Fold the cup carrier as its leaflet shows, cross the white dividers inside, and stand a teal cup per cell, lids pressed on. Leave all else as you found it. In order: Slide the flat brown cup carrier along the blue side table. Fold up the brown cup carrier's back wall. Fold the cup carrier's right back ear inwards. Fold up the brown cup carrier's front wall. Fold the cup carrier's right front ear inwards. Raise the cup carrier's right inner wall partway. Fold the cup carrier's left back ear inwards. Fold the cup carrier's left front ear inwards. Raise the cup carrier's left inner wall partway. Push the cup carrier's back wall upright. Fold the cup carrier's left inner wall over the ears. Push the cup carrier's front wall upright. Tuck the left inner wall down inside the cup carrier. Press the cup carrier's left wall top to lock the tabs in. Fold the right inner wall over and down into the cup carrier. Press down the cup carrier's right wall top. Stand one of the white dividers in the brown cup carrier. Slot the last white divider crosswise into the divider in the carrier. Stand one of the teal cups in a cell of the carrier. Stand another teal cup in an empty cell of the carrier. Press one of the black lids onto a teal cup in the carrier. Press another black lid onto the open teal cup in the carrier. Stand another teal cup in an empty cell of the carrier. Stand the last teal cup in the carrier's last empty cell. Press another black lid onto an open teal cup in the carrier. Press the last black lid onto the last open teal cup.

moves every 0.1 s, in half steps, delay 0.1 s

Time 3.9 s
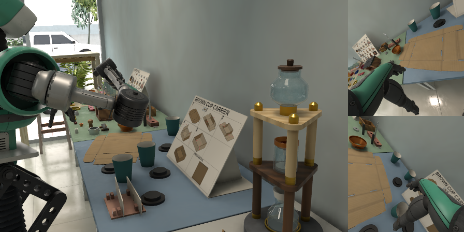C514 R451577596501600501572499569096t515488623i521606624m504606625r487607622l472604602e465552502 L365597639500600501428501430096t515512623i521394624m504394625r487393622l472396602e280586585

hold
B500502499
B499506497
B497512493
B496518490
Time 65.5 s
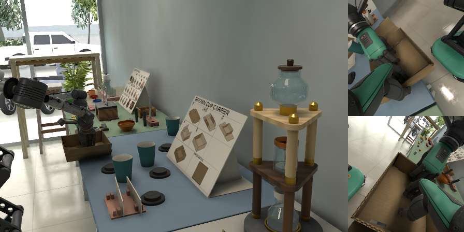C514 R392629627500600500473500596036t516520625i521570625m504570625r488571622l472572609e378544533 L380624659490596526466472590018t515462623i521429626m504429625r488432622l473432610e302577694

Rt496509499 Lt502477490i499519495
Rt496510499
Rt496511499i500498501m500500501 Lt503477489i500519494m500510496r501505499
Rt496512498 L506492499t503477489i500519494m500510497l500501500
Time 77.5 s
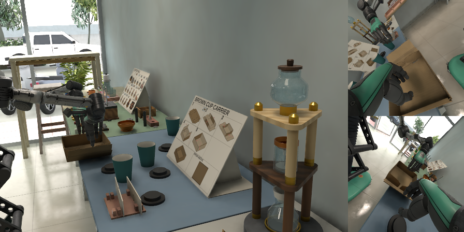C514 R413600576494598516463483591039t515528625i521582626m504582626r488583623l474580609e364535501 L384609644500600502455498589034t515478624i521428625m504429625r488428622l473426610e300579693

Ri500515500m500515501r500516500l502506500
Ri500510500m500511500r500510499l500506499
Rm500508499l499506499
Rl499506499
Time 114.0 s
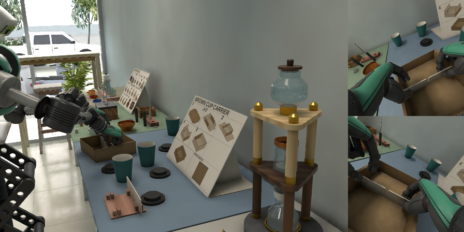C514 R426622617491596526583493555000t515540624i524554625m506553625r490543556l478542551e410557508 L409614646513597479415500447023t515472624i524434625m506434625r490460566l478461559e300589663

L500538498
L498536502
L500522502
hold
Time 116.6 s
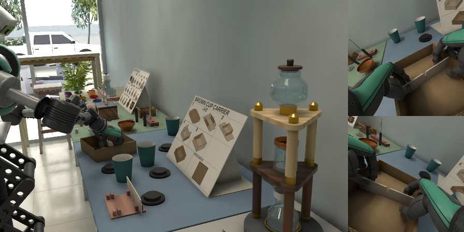C514 R426622617492596526583492555025t515527625i524566625m506567625r490541570l479539559e410557508 L409621645514597478415500447000t515461624i523446625m506449626r490460560l479460554e298590661

R502462500 Lr500499497l500500498
R500448500r500500499e511472493
R498444500r500500498e511468493
R500434500e511466493 Lr499499499l500499499
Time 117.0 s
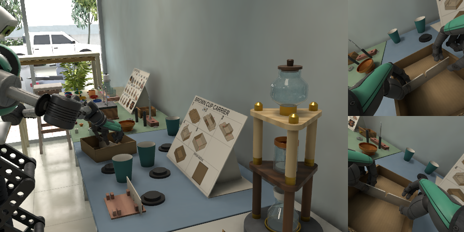C514 R426613617491596526583493555025t515527625i524566625m506567625r490541569l479539559e412552507 L409621645514597478415500447000t515461624i523446625m506449626r490459557l479460552e298590661

R503426492r500500498e509464485
R517450446496502500500e500466450
R533480399492506499500r500499498e484470413 Li499504499r500498499l500499499
R539498374492508499500e471472398
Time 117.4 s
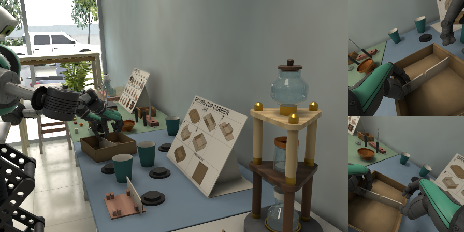C514 R430602606492597523584494553025t515527625i524566625m506567625r490541567l479539559e411545496 L409621646514597478415500447000t515461624i523446625m506449626r490458557l478459551e298590661

R541498372492508499500e463470399
R541498374490506499500e455472404
R541498376490506499500e450470412
R541496376490508499500e445470421
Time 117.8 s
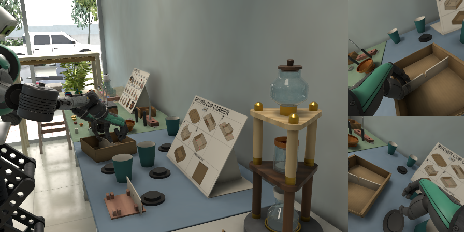C514 R438602578495598517587496549025t515527625i524566625m506567625r490540566l479539559e402539475 L409621645514597478415500447000t515461624i523446625m506449626r490457556l478458551e298590661

R541498374490508499500e439472425
R541498374492508499500e438472435
R541498376492508497500
R543496376490508497500
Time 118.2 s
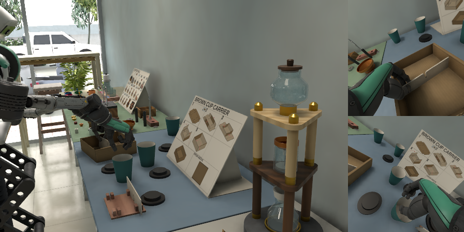C514 R447601550497599511590498544025t515527625i524566625m506567625r490540566l479539559e388533461 L409621645514597478415500447000t515461624i523446625m506449626r490457556l478458551e298590661

R541498376490508499500
R541498374490508499500
R541498376492508497500
R542502378492508497500
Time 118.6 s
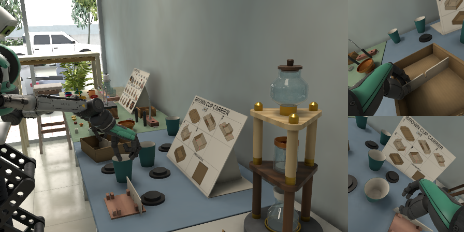C514 R456601523499600505592499538025t515527625i524566625m506567625r490540566l479539559e376530453 L409621645514597478415500447000t515461624i523446625m506449626r490457556l478458551e298590661

R538510386492508499500 Lt499491497
R525540423494504499500
R511566465496502500500
R501550492
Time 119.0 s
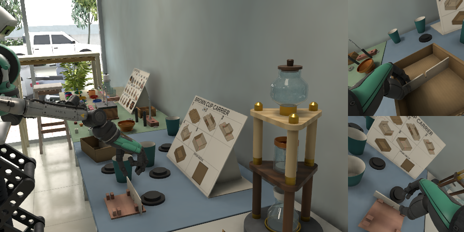C514 R462609505500600500594500535025t515527625i524566625m506567625r490540566l479539559e374530452 L409621645514597478415500447000t515461624i523446625m506449626r490457556l478458551e298590661

R500518500
hold
hold
hold
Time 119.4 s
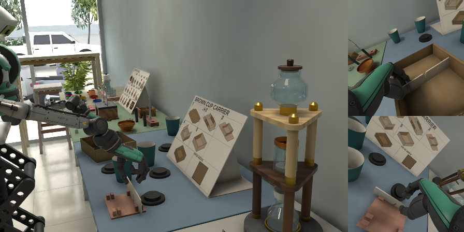C514 R462611505500600500594500535025t515527625i524566625m506567625r490540566l479539559e375530453 L409621645514597478415500447000t515461624i523446625m506449626r490457556l478458551e298590661

hold
R500500502
R498498504
hold
hold
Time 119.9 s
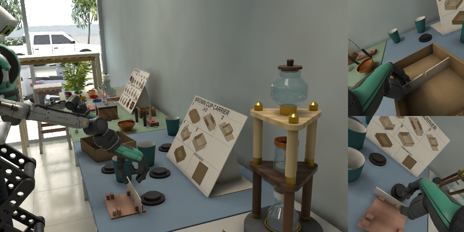C514 R462611506500600500594500535025t515527625i524566625m506567625r490540566l479539559e375530453 L409621645514597478415500447000t515461624i523446625m506449626r490457556l478458551e298590661

hold
R500514500 L500498500502502498500
R500526500500500498500 L500498500503506494500
R500530502 L500500502503508494500
R500526502 L500500502503506494500
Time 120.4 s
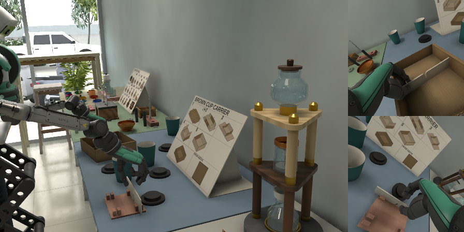C514 R462616506500600500594500535025t515527625i524566625m506567625r490540566l479539559e376531453 L409621646516597480413504451000t515461624i523446625m506449626r490457556l478458551e297589662

R500524500500502500500 L500498502503506494500
R500522498 L500498500503508494500
R500514500 L500498500503508494500
L500500500504506496500
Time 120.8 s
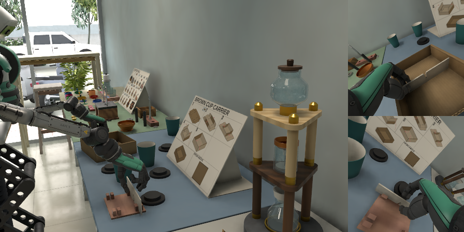C514 R462620506500600500594500534025t515527625i524566625m506567625r490540566l479539559e378532454 L409621646519596481411509456000t515461624i523446625m506449626r490457556l478458551e295588663

hold
L500500500502500498500
hold
L500498500
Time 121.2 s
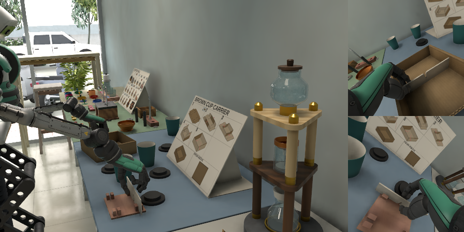C514 R462620506500600500594500534025t515527625i524566625m506567625r490540566l479539559e378532454 L409621646520596483411511457000t515461624i523446625m506449626r490457556l478458551e294588663

hold
hold
Rt500506500i500495500m500495500
hold
Ri500494500
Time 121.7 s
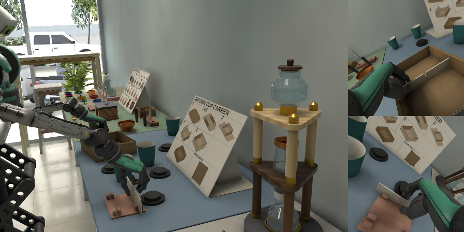C514 R462620506500600500594500534018t515531625i524563626m506563625r490540566l479539559e378532454 L409621646521596483411511457000t515461624i523446625m506449626r490457556l478458551e294588663

Rt500505500i499494500m500495500
Rt500505500i500494500m500495500
Rt500505500i500494500m500495500
Rt500505500i500494500m500495500
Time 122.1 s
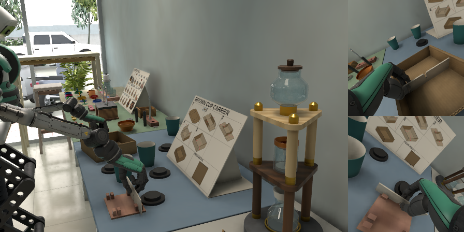C514 R462620506500600500594500534006t515536625i524556626m506558625r490540566l479539559e378532454 L409621646521596483411511457000t515461624i523446625m506449626r490457556l478458551e294588663

Rt500505500i500494500m500495500
Rt500505500m500495500
Rt500503499i499497499m500499500
Rt501512496i498494497m499497498r500500498l500500499
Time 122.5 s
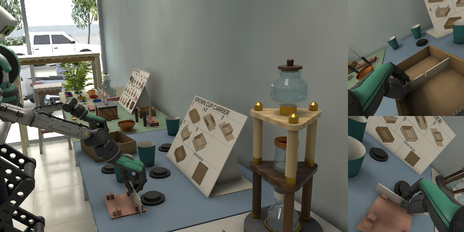C514 R462620506500600500594500534000t515538625i525553626m507554626r490540566l479539559e378532454 L409621646521596483411511457000t515461624i523446625m506449626r490457556l478458551e294588663

Rt502520492i497490496m499493496r500500497l501500497
Rt503525489i497487494m499490494
Rt503523490r500500497
Rt503523490i496486494r500500497l501501498
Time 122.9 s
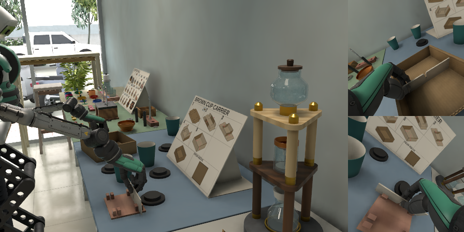C514 R462620506500600500594500534000t515541624i525553626m506553625r490540563l479539557e378532454 L409621646521596483411511457000t515461624i523446625m506449626r490457556l478458551e294588663

Rl501500498
Rt502523490r500500497l500500498
Rr500500497l500500498
hold
Rr500501497l500501498
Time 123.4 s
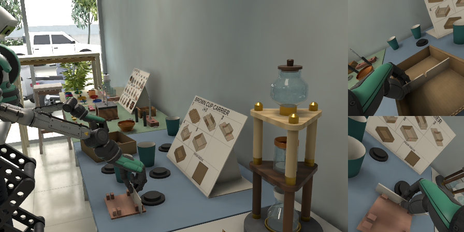C514 R462620506500600500594500534000t515540624i525552626m506553625r490540559l479540553e378532454 L409621646521596483411511457000t515461624i523446625m506449626r490457556l478458551e294588663

R498476500
R500436500
R500404500
R498394500r499501499l500501499
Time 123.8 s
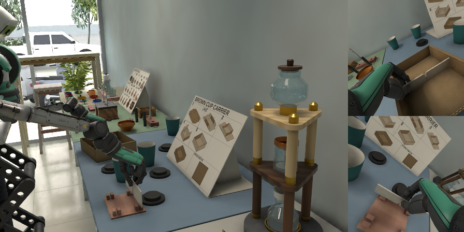C514 R462608505501600500594500534000t515540624i525552626m506554625r490541557l479540552e374529452 L409621646521596483411511457000t515461624i523446625m506449626r490457556l478458551e294588663

R493406517500492500500
R486430541500482502500
R478458564500474502500t503523490r500501499
R473482581500468500500
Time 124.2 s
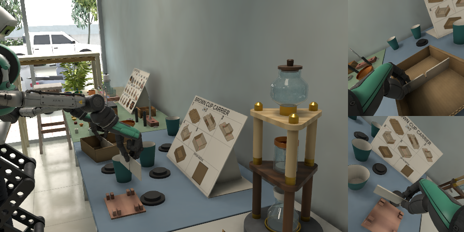C514 R459593513500600500590500545000t515540624i525552626m506554625r490542556l478541551e372527451 L409621646521596483411511457000t515461624i523446625m506449626r490457556l478458551e294588663

R470496589500464500500 Lt498491497i499505498m500505498
R468500591502464500500
R468500589502464500500
R468500589500464500500
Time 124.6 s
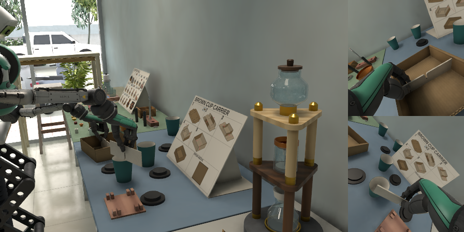C514 R451592535501600500572500570000t515540624i525552626m506554625r490542556l478541551e378530455 L409621646521596483411511457000t514462624i523447625m506448626r490457556l478458551e294588663

R468500589500464500500e547506528
R468500589500462502500e549500532
R468498589500462500500e549504536
R468502589502464500500
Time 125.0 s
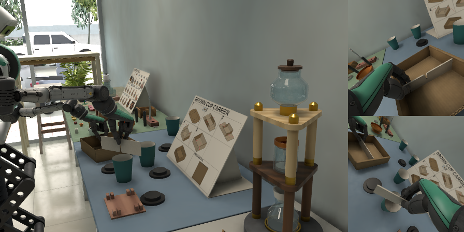C514 R445592553500600499552500585000t515540624i525552626m506554625r490542556l478541551e389531461 L409621646521596483411511457000t514462624i523447625m506448626r490457556l478458551e294588663

R468500589502464500500
R468498589500464500500
R468498589500464500500
R468500589502464500500
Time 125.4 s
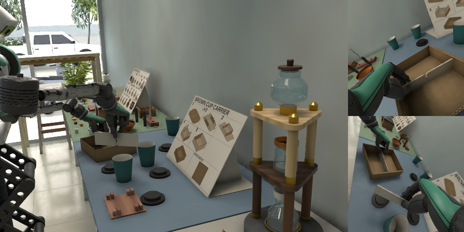C514 R439592572501600499527500596000t515540624i525552626m506554625r490542556l478541551e400534472 L409621646521596483411511457000t514462624i523447625m506448626r490457556l478458551e294588663

R468500589502464500500 Lt500491498i500503499
R467498587500464500500e542506569
R467498587500464500500e541504577
R468498589502464500500e535508581
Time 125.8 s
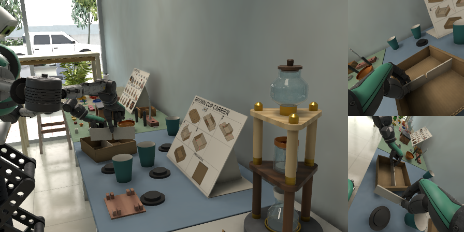C514 R432592592501600500500500600000t515540624i525552626m506554625r490542556l478541551e410536488 L409621646521596483411511457000t514461625i524447625m506448626r490457556l478458551e294588663

R466500589502464502500t504524490i495486494m499490496r500501500e530514586
R468498589500464500500e524514588
R468500589500464500500e518514593
R468500589502466500500e512510595
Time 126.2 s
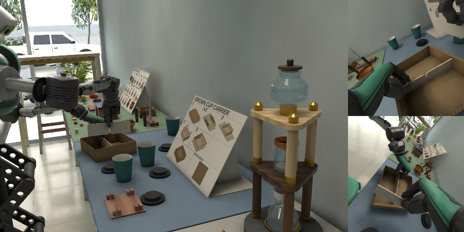C514 R425593611500600499472501596000t515540625i524552626m505554625r490543556l478541551e416539508 L409621646521596483411511457000t514461625i524447625m506448626r490457556l478458551e294588663

R467502587502466500500
R467508585502464500500
R474528569502472500500
R485560537500486498500
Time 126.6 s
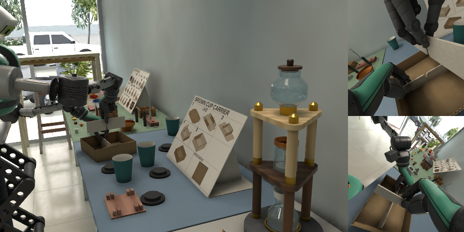C514 R418595629500600500450500586000t515540625i524552626m505554626r490543556l478541551e415542529 L409621646521596483411511457000t514461625i524447625m506448626r490457556l478458551e294588663

R497560512500494498500
R500532502
hold
Lt501491497m499506497
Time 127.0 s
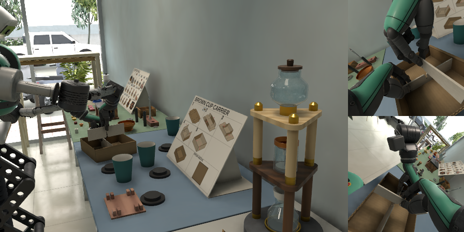C514 R418604631500600500447500585000t515540625i524552626m505554626r490543556l478541551e414546532 L409621646521596483411511457000t514461625i524447625m506448626r490457556l478458551e294588663

hold
hold
L500498502498496502500
L500498502498492502500
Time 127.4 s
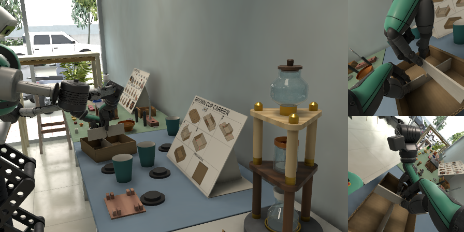C514 R418604631500600500447500585000t515540625i524552626m505554626r490543556l478541551e414546532 L409621646520596482411510455000t515461625i524446625m506448626r490457556l478458551e295588663

L502498502498492502500
L500498500500494502500
Rm500490494
hold
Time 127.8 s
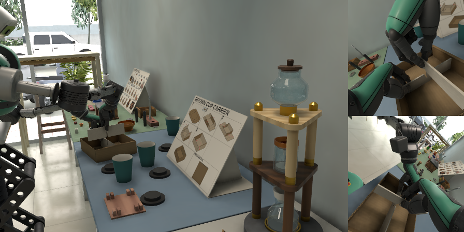C514 R418604631500600500447500585000t515540625i524552626m505554625r490543556l478541551e414546532 L409621646520597483413509451000t515461625i524446625m506448626r490457556l478458551e295589661

L500500500
hold
R500504500502504502500
R500512500504510504500e501504490
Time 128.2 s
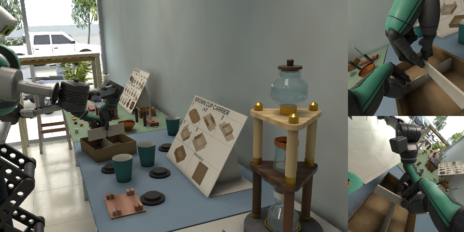C514 R418604631500600500448500586000t515540625i524552626m506554625r490543556l478541551e414547531 L409621647520597483413509452000t515461625i524446625m506448626r490457556l478458551e295589661

R500520500504510504500e499510490
R500528502e496514496
R500532500502502502500e496516502
R498528500
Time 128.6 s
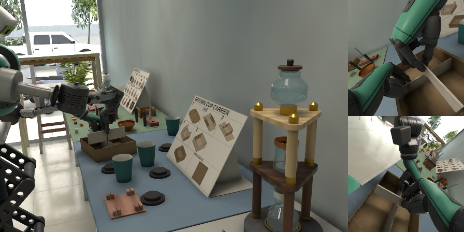C514 R418610631498600503452497588000t515540625i524552626m506554625r490543556l478541551e413549530 L409621646520597483413509452000t515461625i524446625m506448626r490457556l478458551e295589661

R500526500
R498526500
R498526498
R500526498
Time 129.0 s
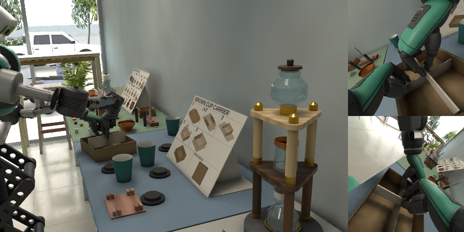C514 R418615631498600503452496588000t515540625i524552626m506553625r490543556l478541551e412552531 L409621647520597483413509452000t515461625i524446625m506448626r490457556l478458551e295589662

R500520500
hold
R500512498
hold
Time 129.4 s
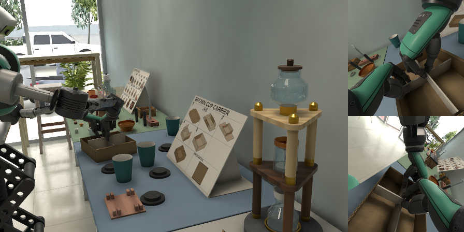C514 R418616632498600503452496588000t515541625i524552626m506554625r490543556l478541551e412553531 L409621647520597483413509452000t515461625i524446625m506448626r490457556l478458551e295589661

hold
R500510498t502512496i498493497m500495498
R500506498t499500500i500499500m500499500
R502500500t500499500i500501500m500501500
R502494500t500498500i500501500m500501500
R502476498500498500500t500498499i499502499m500502499
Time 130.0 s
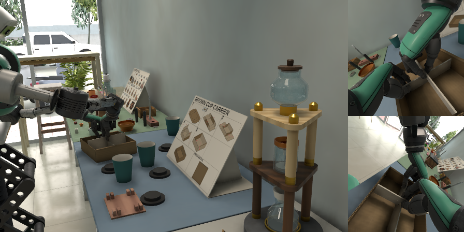C514 R418616632498600503452496588000t515539625i524554626m506555626r490543556l478541551e412553531 L409621646520596483413509452000t515461625i524446625m506448626r490457556l478458551e295589661

R503460494t500497500i500503500m500503500
R510468481498494498500t500491500i500510500m500509500r500498503l500500502
R518488472496488496500t500488500i500513500m500513500r500497504l500499503
R514510479496492496500t500489500i500512499r500498507l501498506e504490498
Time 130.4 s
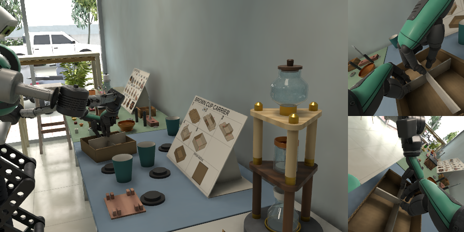C514 R419610629499600502449498586012t515533625i524560626m506561625r490542558l478541552e413550529 L409621646520597483413509452000t515461625i524446625m506448626r490457556l478458551e295589662

R505524492m500505500e500500504
R500528500i500503500r500500504l500500503
R498530500r500500502l500500502
R500530500m500501501r500500502l500500502
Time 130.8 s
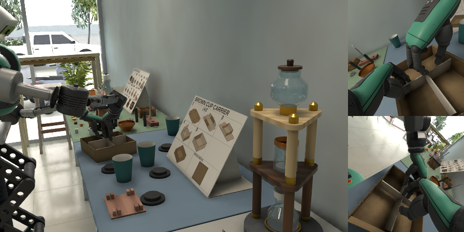C514 R421615627500600500447500585029t514525624i524569625m506568625r490540564l479540557e413551530 L409621647520597483413509452000t515461625i524446625m506448626r490457556l478458551e295589661

R500528500r500500502
R498526498
Rt500501500m500501500
hold
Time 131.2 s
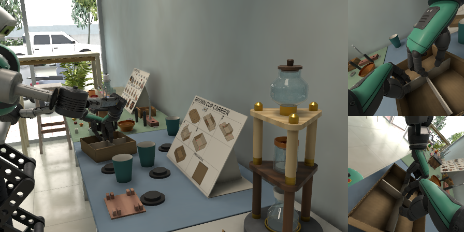C514 R421616627501600501448500585030t515524624i524568625m506568625r490540566l479539559e412552530 L409621646520597483413509452000t515461625i524446625m506448626r490457556l478458551e295589661

hold
R500524496t501495500i499508500m500508500 L502496500t500495498i499502499m500503498
R500516496t501488500i499515500m501515500 L502494500t501500500i500499500m500499500
R500480496t501479500i499523499m501523499 Lt500501500
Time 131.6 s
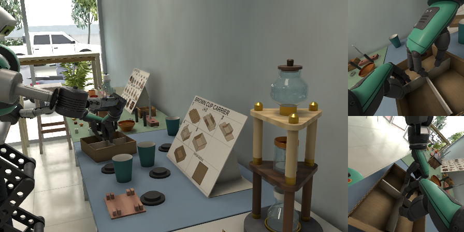C514 R421616627501600500447500585037t515523623i523574625m506575625r490540566l479539559e412552530 L409621646520597483413509452000t515462625i524446625m506448626r490457556l478458551e295589661

R504438496t501471499i500523499m500520499 L502494502t500501500i500498500m500498500
R521416484502510502500t500477499i501517500m500516500e515458469 Lt500502500i500498500m500498500
R539428464500522500500t499484499i501510501m499513500 L498496500t500503500i500497500m500497500
R565460442500538500500t499493501i500508501m500510501 Lt500508500i500492500m500490500r500501504l500501503
